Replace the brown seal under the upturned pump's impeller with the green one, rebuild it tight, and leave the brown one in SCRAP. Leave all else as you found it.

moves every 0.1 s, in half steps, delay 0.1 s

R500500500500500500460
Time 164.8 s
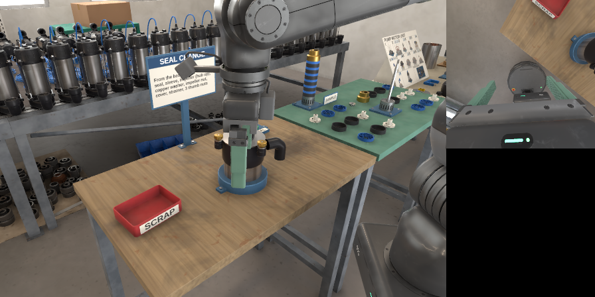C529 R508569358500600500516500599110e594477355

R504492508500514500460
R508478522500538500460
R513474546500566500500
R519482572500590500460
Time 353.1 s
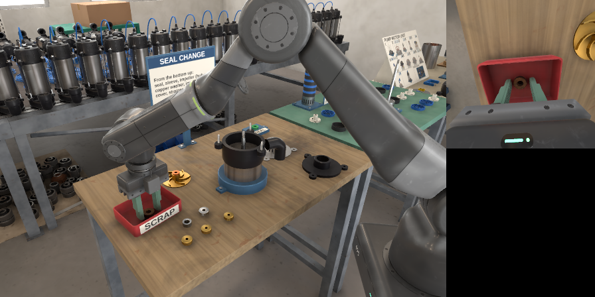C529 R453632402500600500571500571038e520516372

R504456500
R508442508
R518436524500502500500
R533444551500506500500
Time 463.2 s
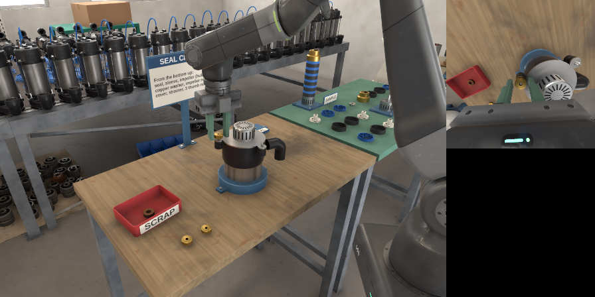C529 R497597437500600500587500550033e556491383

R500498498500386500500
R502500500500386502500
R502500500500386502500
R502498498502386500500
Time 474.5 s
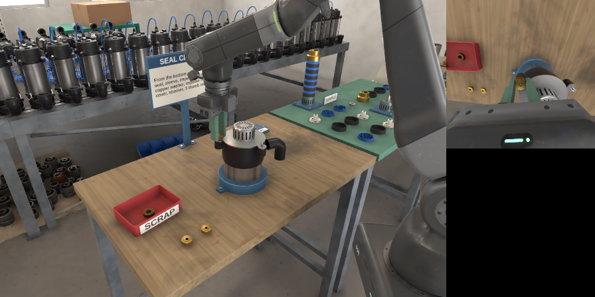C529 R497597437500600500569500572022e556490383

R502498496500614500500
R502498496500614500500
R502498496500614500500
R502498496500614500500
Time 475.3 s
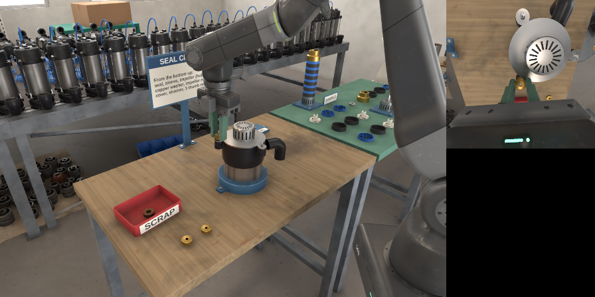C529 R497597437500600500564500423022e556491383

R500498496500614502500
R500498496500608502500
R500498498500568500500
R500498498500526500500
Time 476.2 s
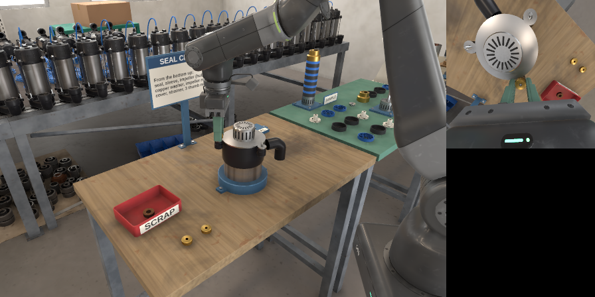C529 R497597437500600500485500401022e556491383

hold
R502500498500492500500
R502498498500452500500
R502498498500408500500
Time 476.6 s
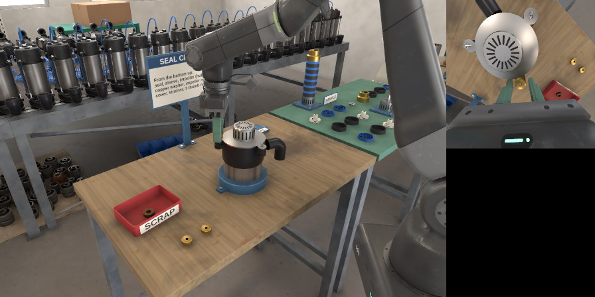C529 R497597437500600500488500401033e556491383

R502498498500386500500
R502498498500382500500
R502498498500382500500
R502498498500382500500
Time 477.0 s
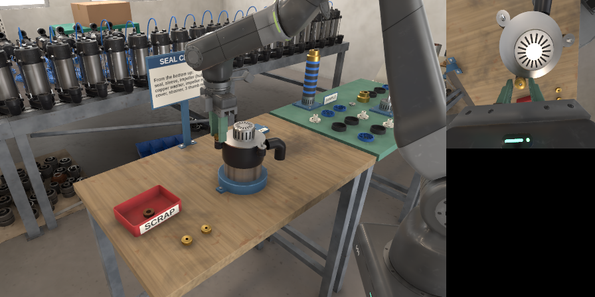C529 R497597437500600500560500420033e556491383

R502498498500382500500
R502498498500382500500
R502498498500382500500
R502498498500382500500
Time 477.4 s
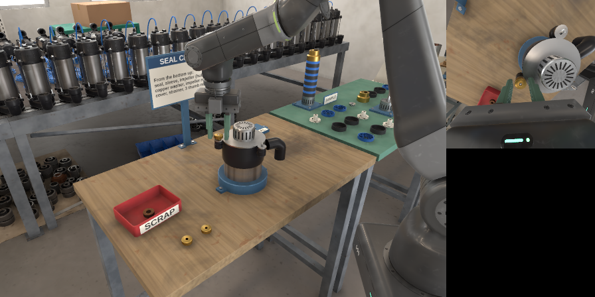C529 R497597437500600500600500494033e556491383

R502498498500382500500
R502500498500382500500
R502500500500382500500
R500498500500382500500
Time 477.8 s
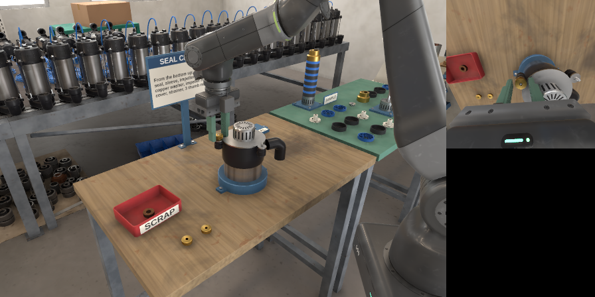C529 R497597437500600500569500573033e556491383

R500498498500382500500
R502498498500382500500
R502498498500382500500
R502498498500390502500
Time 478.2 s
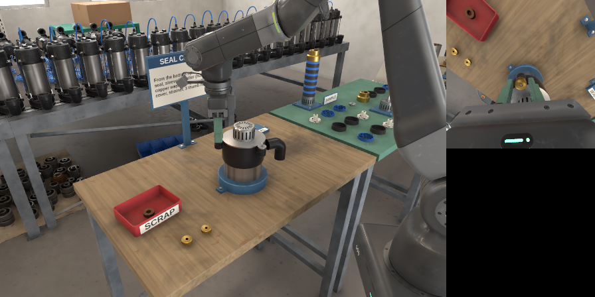C529 R497597437500600500488500599033e556491384

R502498498500432502500
R502498498500476500500
R502498498
hold
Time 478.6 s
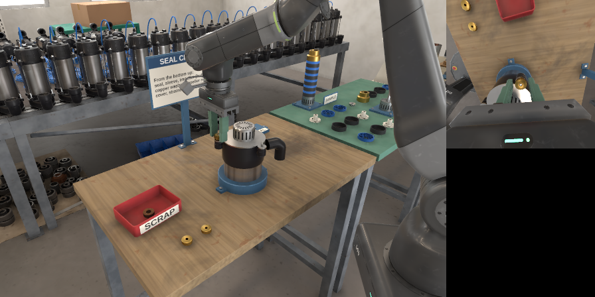C529 R497597437500600500440500580033e556491384

R502498498502500500467
hold
hold
hold
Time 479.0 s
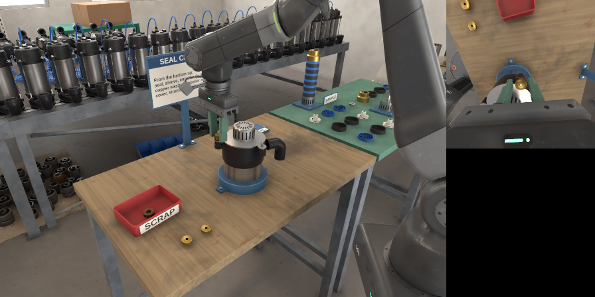C529 R497597437500600500440500580024e556491383

R504498498500508500500
R502498498500546500500
R502498498500588500500
R504498498500610500500
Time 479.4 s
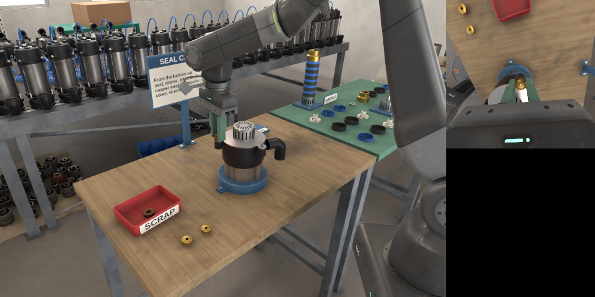C529 R497597437500600500451500587022e556491383

R504498498500614502500
R504498498500614502500
R504498496500612500500
R504498496498612500500
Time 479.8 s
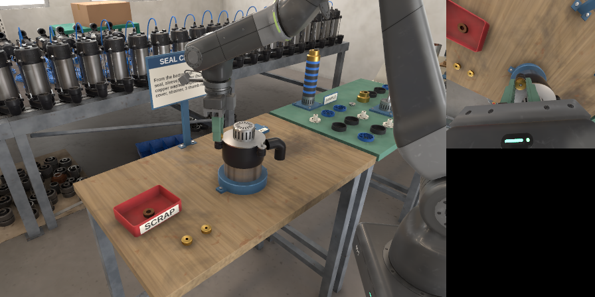C529 R497597437500600500531500595022e556491383

R504498496498614500500
R502498496500614500500
R502498496500614500500
R502498496500614500500
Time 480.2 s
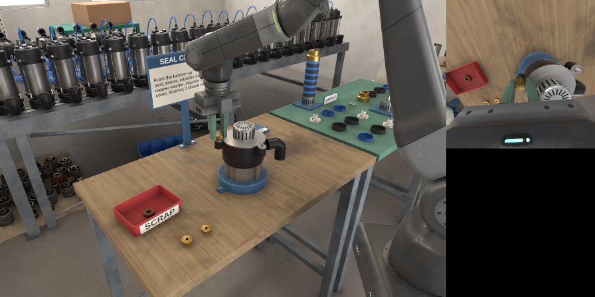C529 R497597437500600501591500541022e556491383

R502498496500614500500
R502498496500612502500
R500498496500606502500
R500498496500578502500
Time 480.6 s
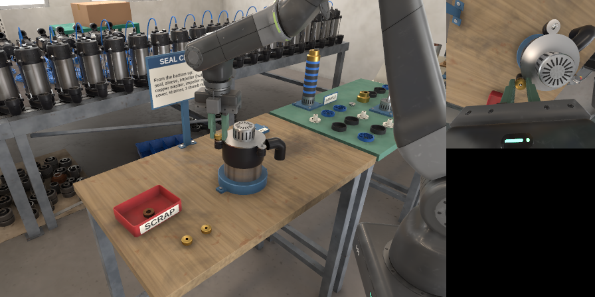C529 R497597437500600500591500459022e556491383

R500498496500548502500
R500498496500532502500
R500498496500528502500
R500498496500528500500
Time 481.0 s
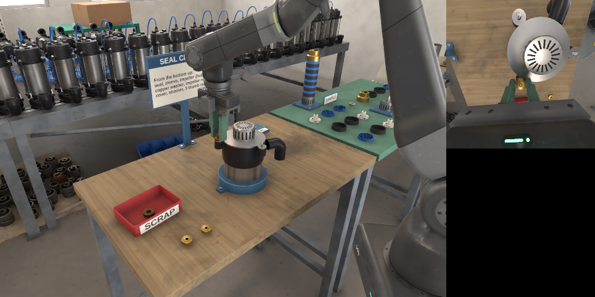C529 R497597437500600500566500425022e556491384

R500498496500528500500
R500498496500522502500
R500498496500516502500
R500498496500512500500
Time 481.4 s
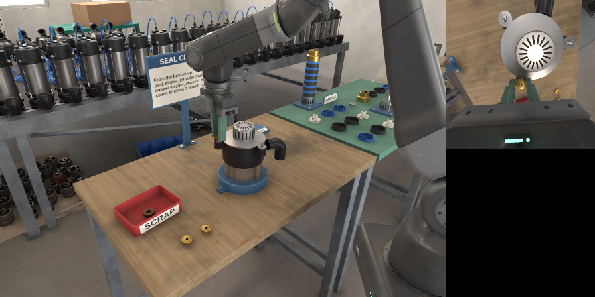C529 R497597437500600500552500414022e556491383

R500498496500512500500
R500498496500512500500
R500498496500512502500
R500498496500510502500
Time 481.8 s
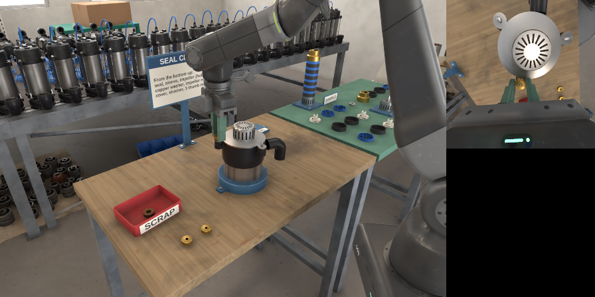C529 R497597437500600500545500411022e556491383

R502498498500498500500
hold
hold
hold
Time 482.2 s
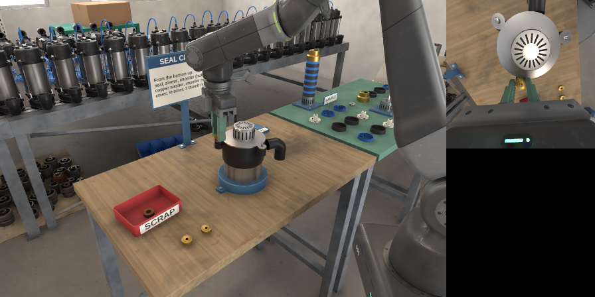C529 R497597437500600500544500410022e556491383

hold
R502498498500510500500
R502498498500524500500
R502498498500530500500
R502498498500528500500
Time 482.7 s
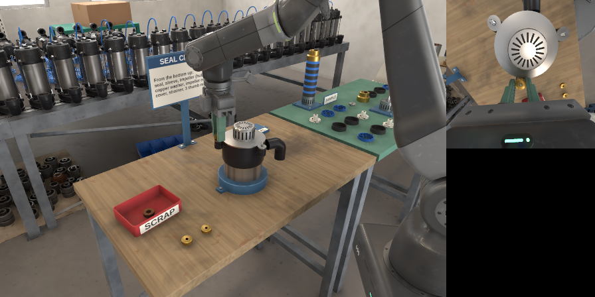C529 R497597437500600500535500406022e556491383

R502498498500520500500
hold
hold
R502498498500504500514
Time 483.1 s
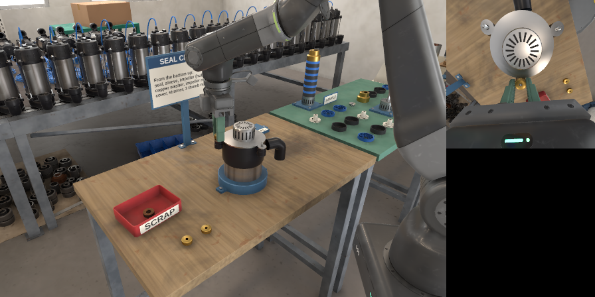C529 R497597437501600500527500404022e556491384

hold
hold
hold
R502496498
R502480498500498500500
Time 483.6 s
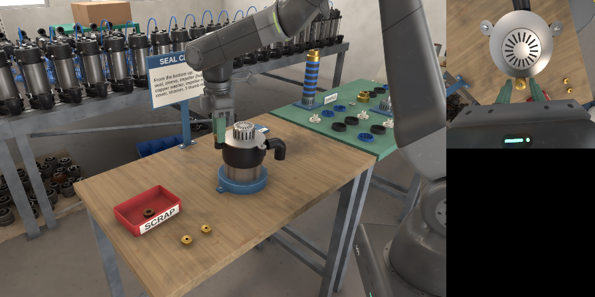C529 R498597437501600500525500403036e556491384

R500464494500488502500
R498460478500460502500
R495470456500432500500
R493490438500412500500
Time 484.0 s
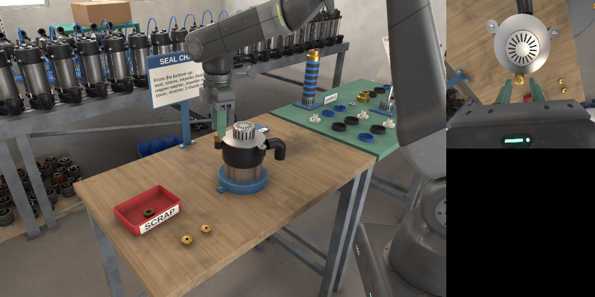C529 R497591435500600500538500407036e559489381

R491508428500400500500
R491522426500394500500
R491526426500394500500
R491532428500394500500
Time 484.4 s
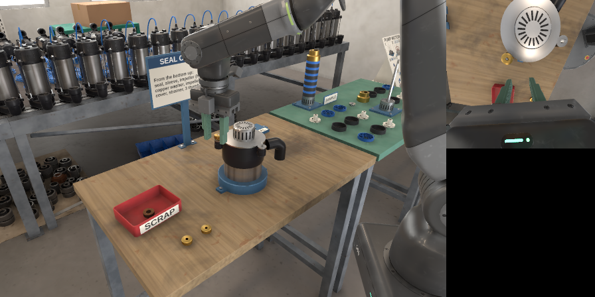C529 R495592421500600500589500455036e560487375

R491536430500394500500
R493538432500394500500
R493540434498394500500
R493546438498394500500
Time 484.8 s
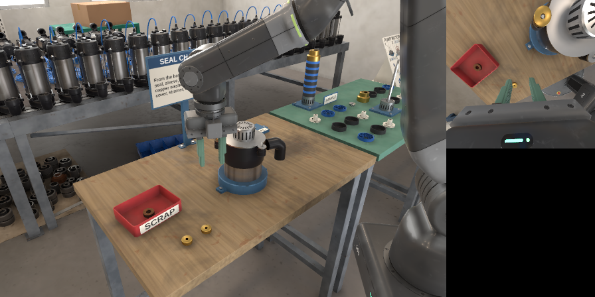C529 R493600406500600501595500531036e558487369

R493550440500394500500
R493552444500394500500
R495556448500396500500
R497560460500398500500
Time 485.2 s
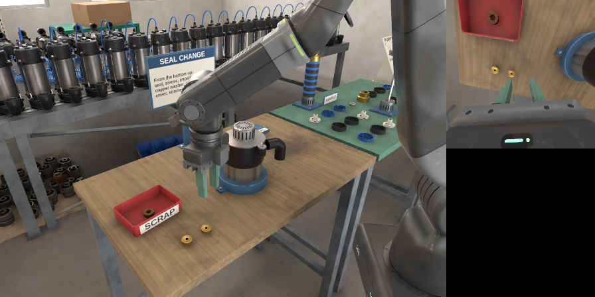C529 R491611393500600500545499590036e553489365

R498560472500408500500
R500550486498438500500
R500534494498468500500
R502516498500488500500
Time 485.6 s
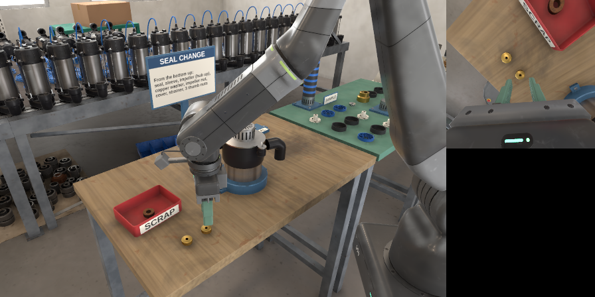C529 R490623387500600500483500598036e545493363

hold
hold
hold
hold
hold
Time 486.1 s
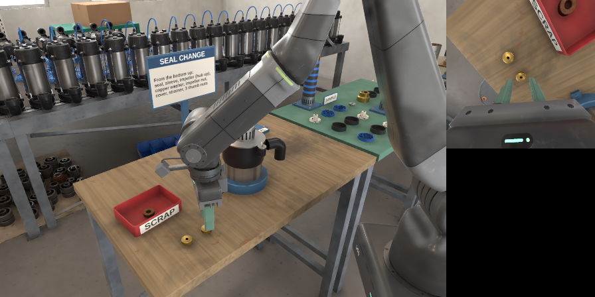C529 R490626387501600500477500597036e543494363

R500498502
hold
hold
hold
R500518500
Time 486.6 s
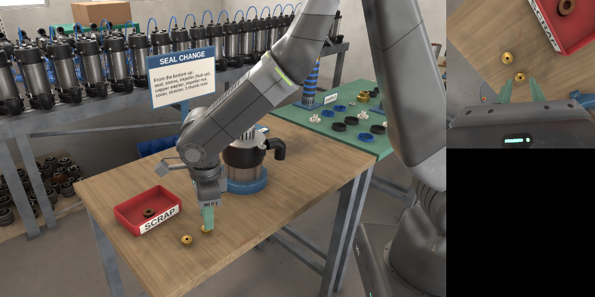C529 R490626387501600500477500597036e543494364

R498534500
R500536500
R502524500
R502512500
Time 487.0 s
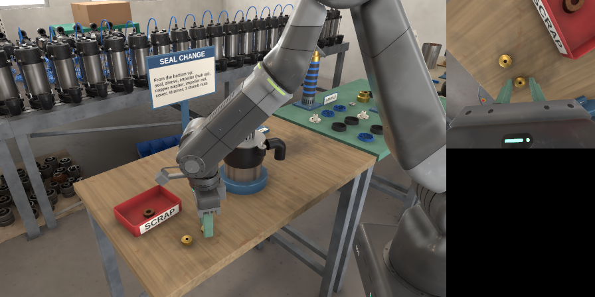C529 R490632387501600500478500597036e539497364

hold
hold
hold
R502500500500500500464
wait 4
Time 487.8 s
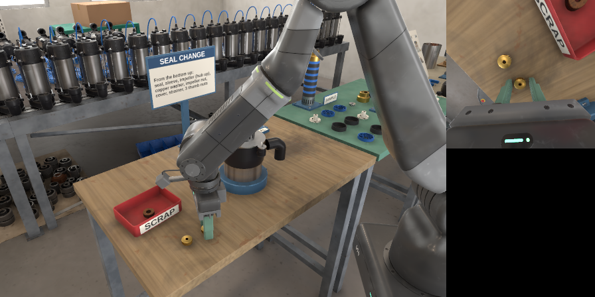C529 R490633387501600500477500597028e537498364

hold
R502488498
R502468500500498502500
R504440506500486502500
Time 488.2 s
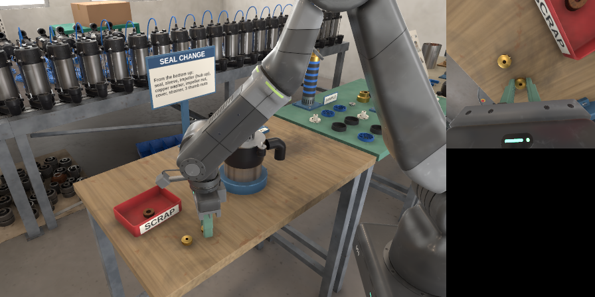C529 R490632387501600500478500597023e538498364

R510416520500466500500
R515400536500450500500
R525394554500442500500
R531398569500438500500
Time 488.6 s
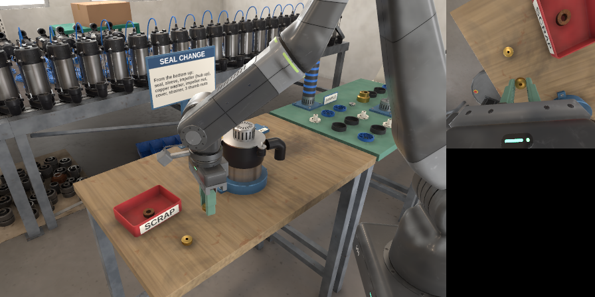C529 R491616391500600500456500590023e550490365

R535404579500436498500
R539414587502436498500
R542422593502436500500
R546432599500436500500
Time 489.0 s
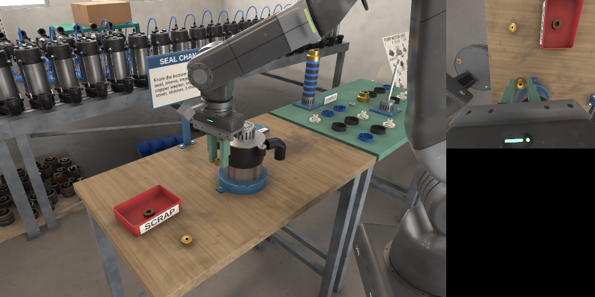C529 R499595408500600500421500561023e564484369

R548442605500436500500
R550454609502436500500
R552464611502436500500
R550482609502438498500
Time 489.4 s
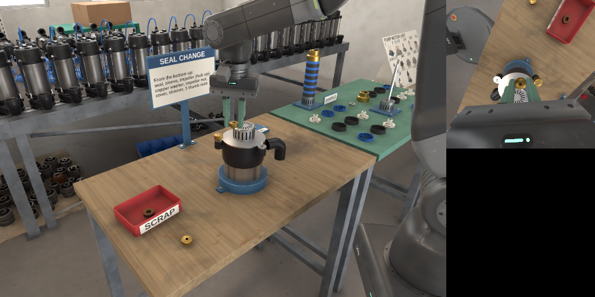C529 R508583430499600500402500518023e571483375

R548504603502442498500
R541528585500448500500
R529546556500456500500
R516550530502468500500
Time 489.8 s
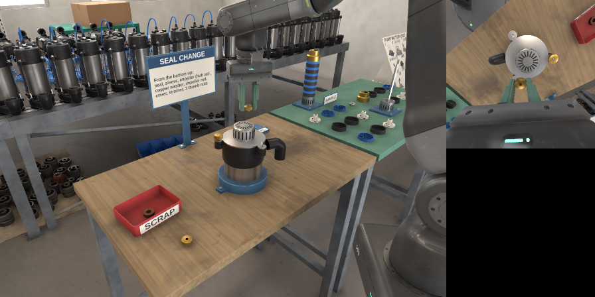C529 R518583452500600499403500476023e569486385

R506540510502480500500
R502522500502490500500
hold
R500500496
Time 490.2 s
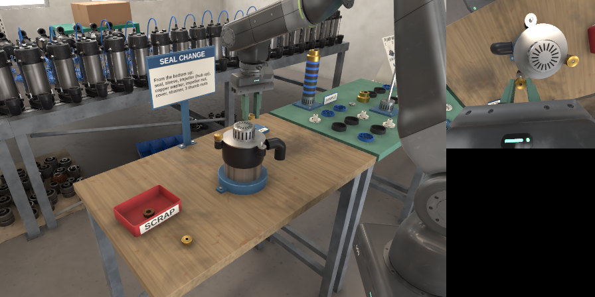C529 R520592456500600500409500460023e567488390

hold
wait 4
R502498496
hold
hold
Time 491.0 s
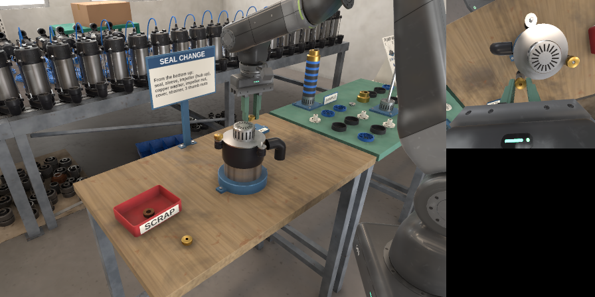C529 R520592456500600500409500459023e567488390

R500498498
hold
R500502500
R502508502
R502510500
R502510498
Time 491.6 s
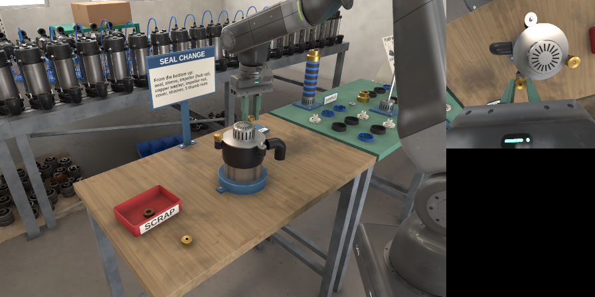C529 R520593456500600500409500459023e566488390

R500508498
R500510498
R502510498
R502506498
